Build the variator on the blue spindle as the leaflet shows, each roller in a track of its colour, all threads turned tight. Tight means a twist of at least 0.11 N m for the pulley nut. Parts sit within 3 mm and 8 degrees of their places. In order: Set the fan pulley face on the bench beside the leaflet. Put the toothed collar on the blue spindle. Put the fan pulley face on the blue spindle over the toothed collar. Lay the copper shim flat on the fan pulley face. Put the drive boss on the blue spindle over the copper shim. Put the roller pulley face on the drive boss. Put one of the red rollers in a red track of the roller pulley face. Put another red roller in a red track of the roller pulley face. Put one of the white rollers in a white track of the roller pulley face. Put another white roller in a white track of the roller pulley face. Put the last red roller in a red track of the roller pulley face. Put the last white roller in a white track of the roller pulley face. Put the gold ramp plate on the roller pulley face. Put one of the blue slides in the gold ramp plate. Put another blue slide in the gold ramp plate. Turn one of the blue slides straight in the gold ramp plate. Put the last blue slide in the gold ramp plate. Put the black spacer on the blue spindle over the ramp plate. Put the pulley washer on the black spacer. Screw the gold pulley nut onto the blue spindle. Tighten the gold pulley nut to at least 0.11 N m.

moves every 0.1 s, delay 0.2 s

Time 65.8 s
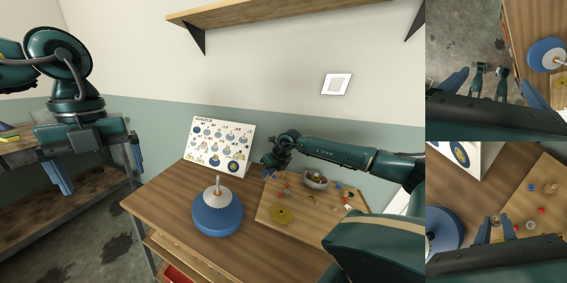C524 R559600383489595530593500536023e613545308 L448547309500600501586499552110e403505250 E470525

R459476477
R459476477499500500500
R459476477e483493520 Le500500500
R459476476
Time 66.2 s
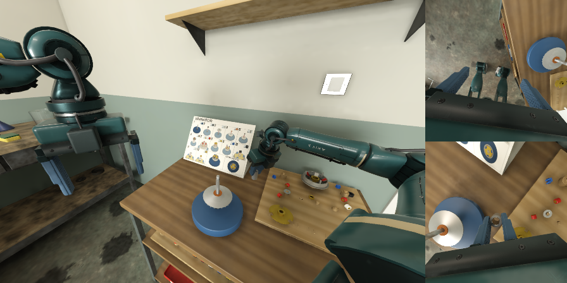C524 R542590373489595529593499536023e609545312 L448547309500600501586499552110e403505250 E470525

R460475476
R460476476
R460476478
R466481481499499499500
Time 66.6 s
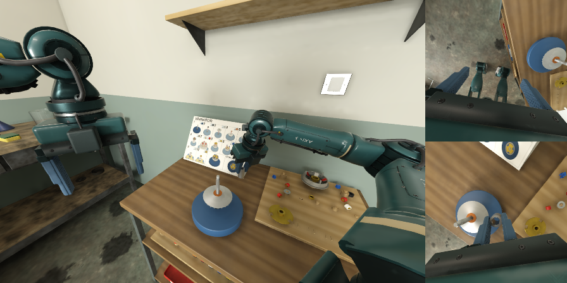C524 R525580363489595529593500536023e601542321 L448547309500600501586499552110e403505250 E470525

R475489486
R486496492
R494500496
R499500499500500501500
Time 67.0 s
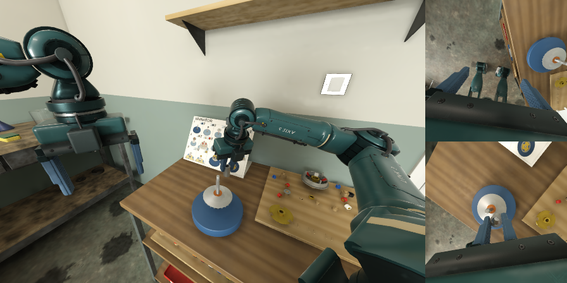C524 R511572355490595529593499536023e590538329 L448547309500600501586499552110e403505250 E470525

hold
hold
hold
hold
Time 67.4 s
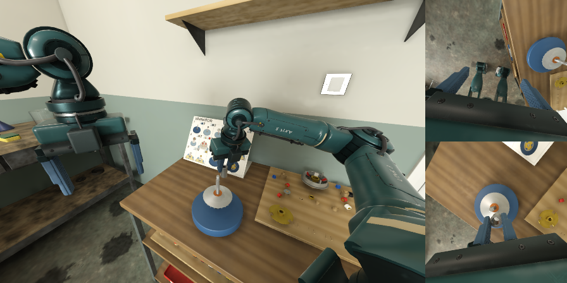C524 R510572353489595529593500536023e589538329 L448547309500600501586499552110e403505250 E470525

hold
R500501500
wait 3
R495500505
R490501509
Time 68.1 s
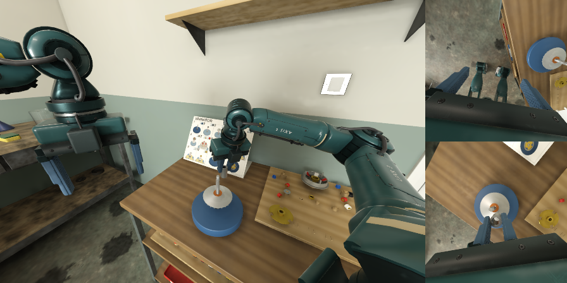C524 R510572354489595529593500536023e589538329 L448547309500600501586499552110e403505250 E470525

R487502510500501500500
R489502509
R494504505
R498507502
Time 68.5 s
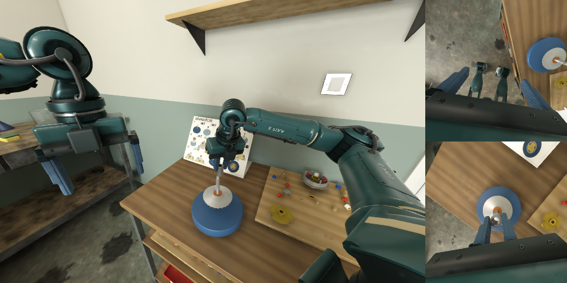C524 R506573357489595528594500535023e586538331 L448547309500600501586499552110e403505249 E470525

R500511500
R501514500
R501516500
R500517500e502503499
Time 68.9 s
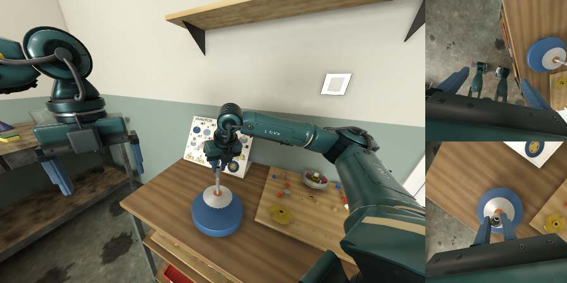C524 R505577358489595529594500535023e585540332 L448547309500600501586499552110e403505250 E470525

R500523500e502505499
R501529500e502508499
R501530500e502510499
R501527501e502507499
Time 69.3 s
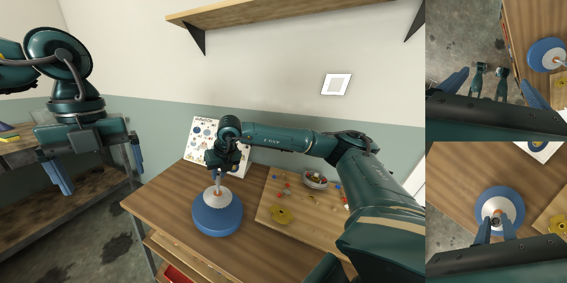C524 R505585358489595529593500536023e585541332 L448547309500600501586499552110e403505250 E470525

R502521501
R501513501
R501506501
hold
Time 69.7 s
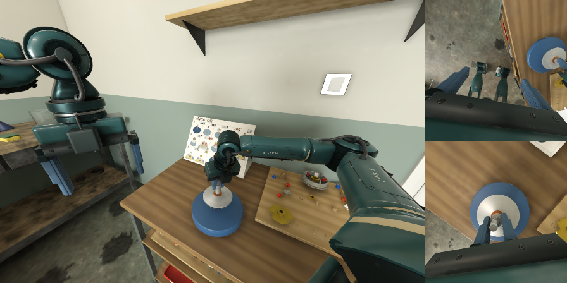C524 R505595357489595529593500536023e586545331 L448547309500600501586499552110e403505250 E470525

hold
R502501501500500500540
R502501501500500500540
R501501501500500500540
R500500500500500499540
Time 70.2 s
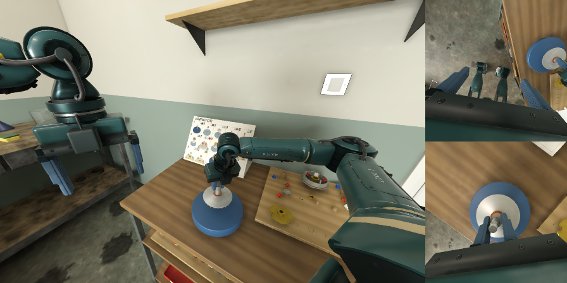C524 R505596357489595529593500536025e586545331 L448547309500600501586499552110e403505250 E470525

R499499500500500499540
R500499500500500500540
R500500500500500501540
R500500500500500500539
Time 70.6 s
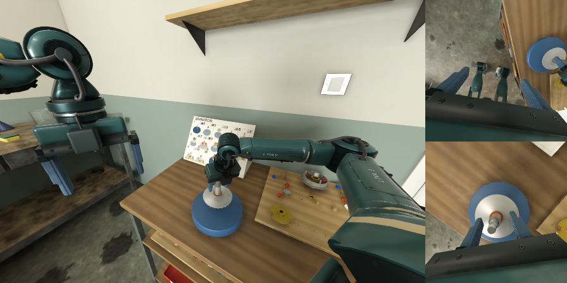C524 R505596357490595529593499536061e586545331 L448547309500600501586499552110e403505250 E470525

hold
hold
hold
hold
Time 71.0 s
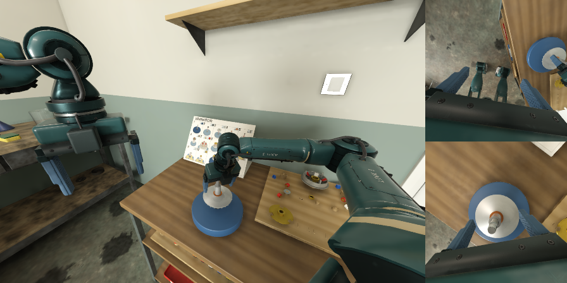C524 R505596358489595529593500536097e586545331 L448547309500600501586499552110e403505250 E470525

R502495496
R506485488
R519480485
R536484490499500500500
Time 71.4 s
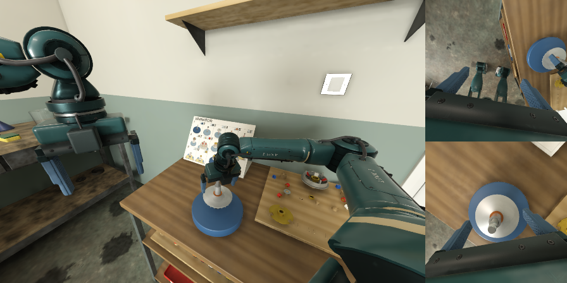C524 R506596357489595529593499536109e587545331 L448547309500600501586499552110e403505249 E470525

R549492500498499500500
R554500511
R555505517498498499500
R555507520498498499500
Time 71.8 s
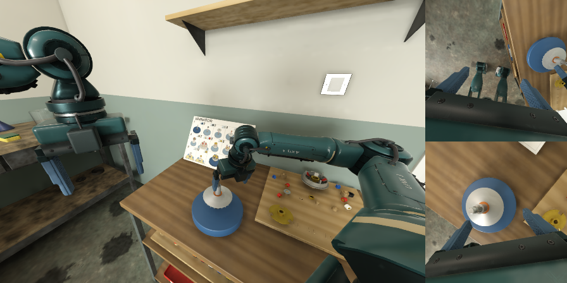C524 R519589354489595528593500536109e598544323 L448547309500600501586499552110e403505250 E470525

R555506520498499499500
R555506520498499499500
R555506520498499499500
R555507519498499499500
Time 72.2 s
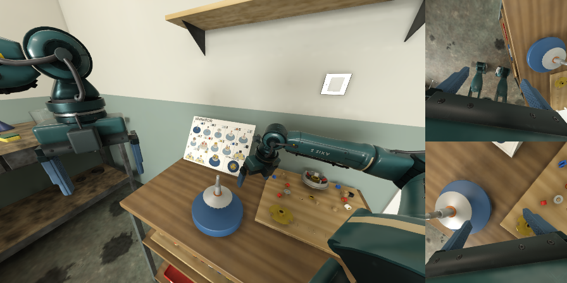C524 R544592363490597524592500538109e614544306 L448547309500600501586499552110e403505250 E470525

R555506519499499499500
R555506520499499499500e508501487
R555506520498498498500e505502492
R555506520e503502497
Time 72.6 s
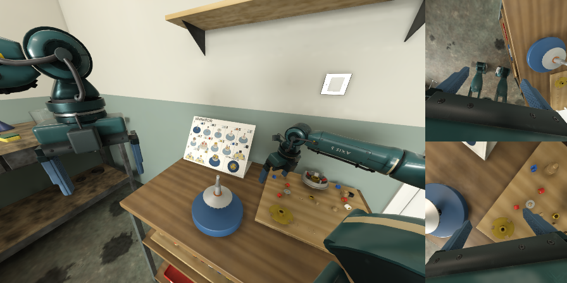C524 R567594371491597521592500540109e618544299 L448547309500600501586499552110e403505250 E470525

R556506520499499498500e501500500
R556506520499499499500e498500504
R556506520498498498500e496501509
R556506519
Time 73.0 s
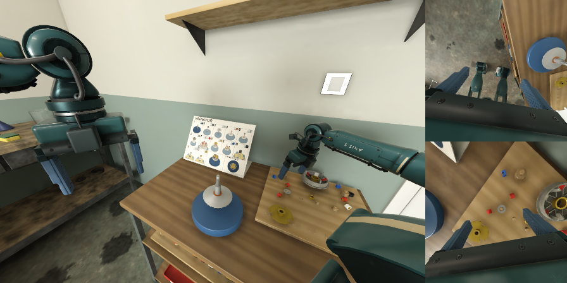C524 R587596379492598518591500542109e619544298 L448547309500600501586499552110e403505250 E470525

R555506520499499498500
R555506520499499498500
R547506518499499498500
R535508513499499498500
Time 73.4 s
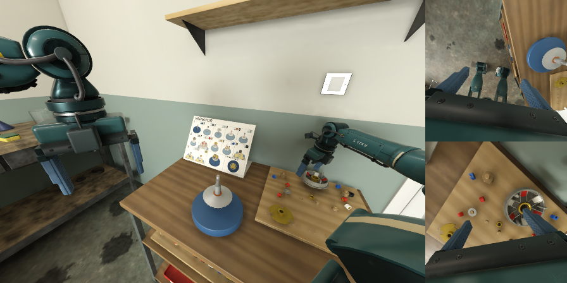C524 R610599387492599515590500544109e616545303 L448547309500600501586499552110e403505250 E470525

R520507508
R508504504
hold
hold
